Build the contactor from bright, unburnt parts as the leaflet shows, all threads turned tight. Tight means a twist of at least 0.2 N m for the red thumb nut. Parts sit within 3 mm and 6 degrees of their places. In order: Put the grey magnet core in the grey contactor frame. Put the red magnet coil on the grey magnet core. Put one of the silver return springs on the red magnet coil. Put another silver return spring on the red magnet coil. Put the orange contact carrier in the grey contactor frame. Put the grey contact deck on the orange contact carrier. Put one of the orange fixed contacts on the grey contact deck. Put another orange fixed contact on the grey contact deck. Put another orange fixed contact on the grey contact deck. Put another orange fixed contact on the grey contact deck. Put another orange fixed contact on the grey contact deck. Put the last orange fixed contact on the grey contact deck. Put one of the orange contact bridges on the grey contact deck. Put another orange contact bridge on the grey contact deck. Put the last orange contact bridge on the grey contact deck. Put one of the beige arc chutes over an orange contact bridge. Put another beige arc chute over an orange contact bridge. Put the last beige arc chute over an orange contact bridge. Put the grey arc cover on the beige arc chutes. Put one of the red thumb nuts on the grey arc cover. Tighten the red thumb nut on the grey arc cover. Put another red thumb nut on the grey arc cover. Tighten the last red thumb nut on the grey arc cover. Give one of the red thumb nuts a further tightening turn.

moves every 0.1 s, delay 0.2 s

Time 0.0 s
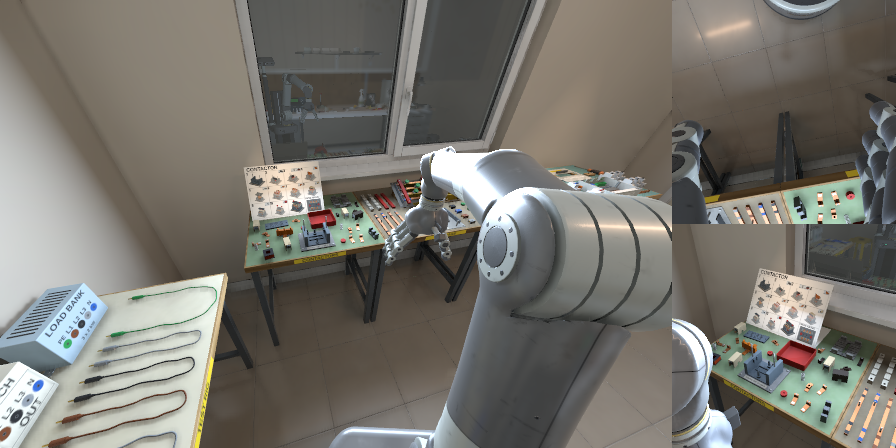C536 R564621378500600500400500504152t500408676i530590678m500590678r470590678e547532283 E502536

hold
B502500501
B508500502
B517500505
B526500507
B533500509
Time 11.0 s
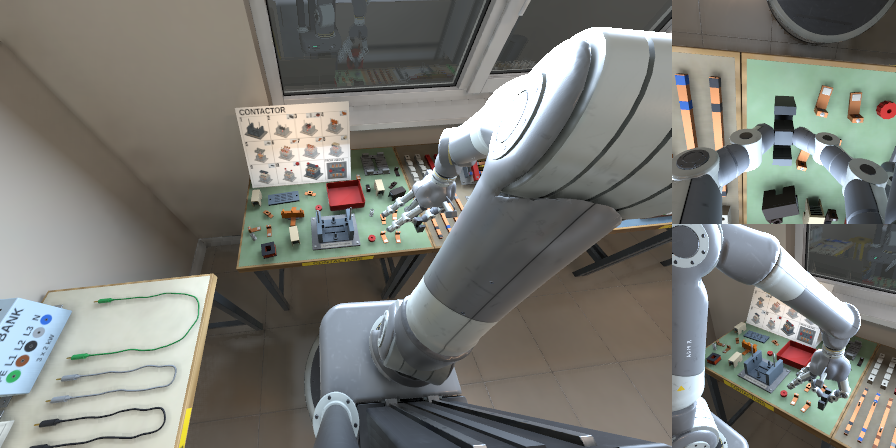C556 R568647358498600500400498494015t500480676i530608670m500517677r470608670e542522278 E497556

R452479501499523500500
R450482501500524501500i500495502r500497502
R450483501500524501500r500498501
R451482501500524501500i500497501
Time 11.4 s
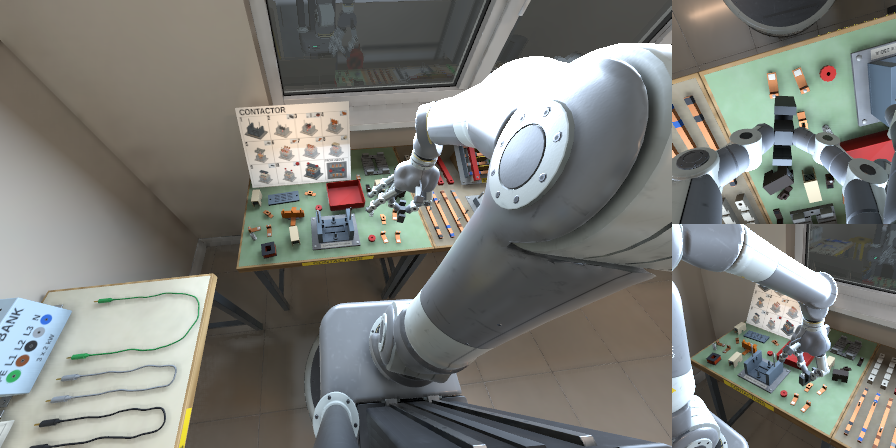C556 R548635358499600501405499530015t500480676i530600674m500517677r470602673e538521269 E497556

R451483501499523501500i500496501r500500499
R450483501499523501500r500499500
R450485502500524500500i500498501r500498501
R451490502500524500500r500495502
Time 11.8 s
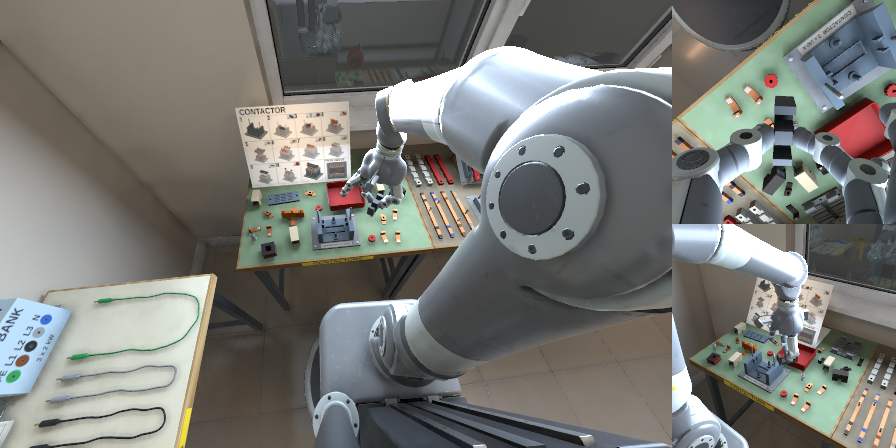C556 R525628359499600501422499563015t500480676i530595676m500517677r470601674e536521268 E497556

R454506501500524501500
R461523501500523501500
R475538501500523501500r500498501
R489547500501523501500
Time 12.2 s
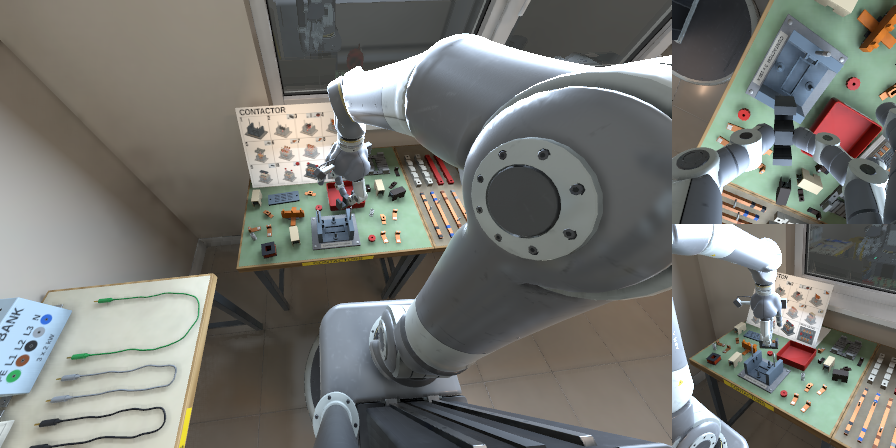C556 R504627360500600501450499587015t500480676i530595676m500518677r470596676e534522274 E497556

R497550500501522501500
R500547500501519501500
R502538500501512501500
R502526499
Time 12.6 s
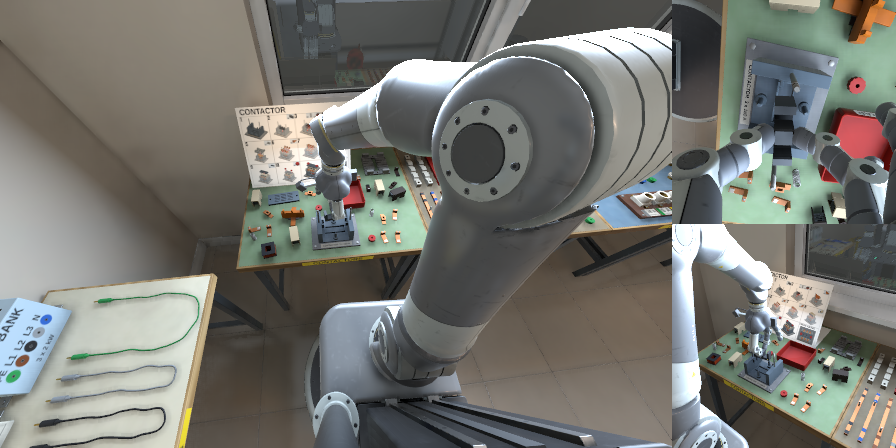C556 R499648360500600501482499598015t500480676i530595676m500518677r470595676e532524286 E497556

R501512499
R501503500500500500500
hold
hold
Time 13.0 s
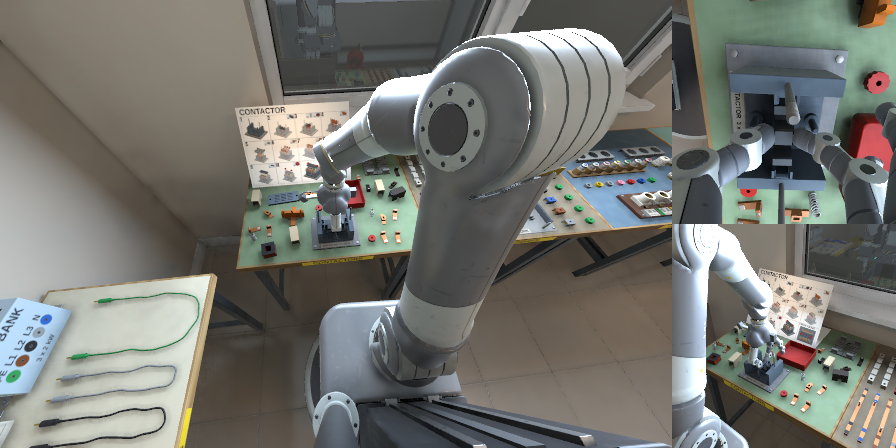C556 R499658360500600502489498599015t500480676i530595676m500518677r470595676e532525290 E497556

hold
hold
R500500500
R501501500
R501501500
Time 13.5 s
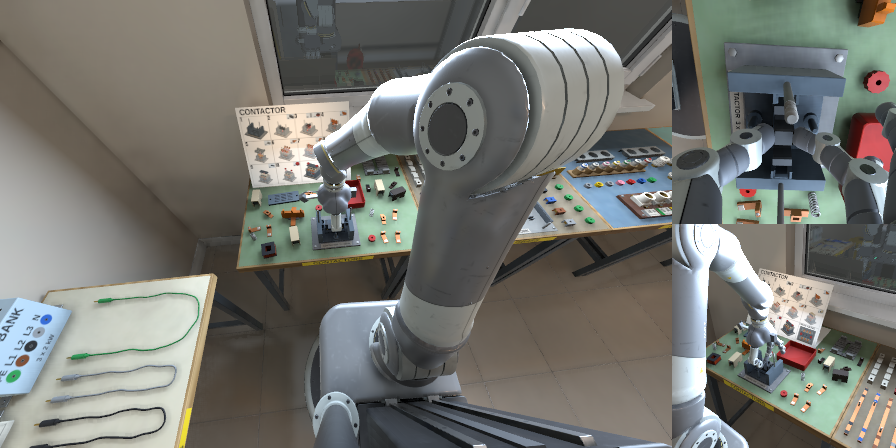C556 R499658360500600501489498599015t500480676i530595676m500518677r470595676e532525291 E497556

R500502500
R500504500
R500504500
R500504500
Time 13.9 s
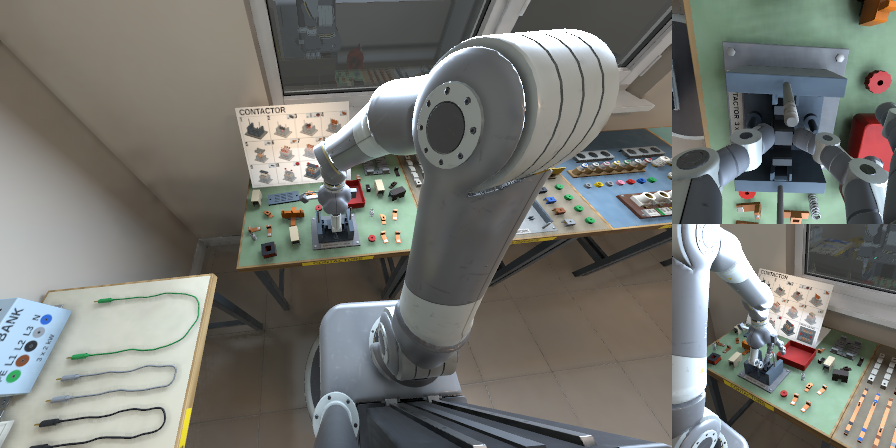C556 R499659360500600501489499599015t500480676i530595676m500518677r470595676e532525292 E497556

R500504499501500500500
R501503499
hold
hold
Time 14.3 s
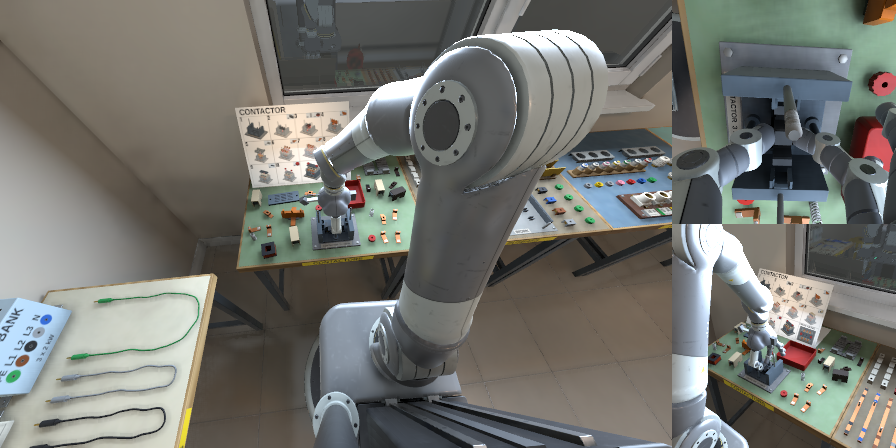C556 R499661360500600502489498599015t500480676i530595676m500518677r470595676e532526292 E497556

R500499500
hold
R500500500t500506498m500492497
R500499500t500501500m500499500
Rt500498500m500501500
Rt500497500m500502500
R500493500t500496500m500503500
